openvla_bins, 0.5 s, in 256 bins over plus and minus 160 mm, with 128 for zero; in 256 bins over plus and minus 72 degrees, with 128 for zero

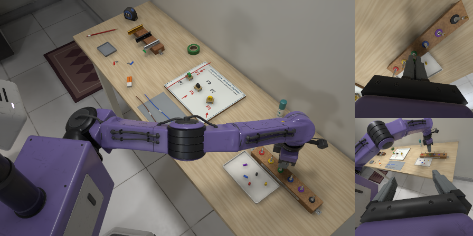R 27 303 598, 35 -42 84, 90 40 -18, 94. L 355 151 1017, 9 60 80, -30 78 -55, 7. Camera 1014, -8 -60 -80

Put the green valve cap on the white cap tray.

128 128 128 128 128 128 255 108 124 100 129 136 139 0
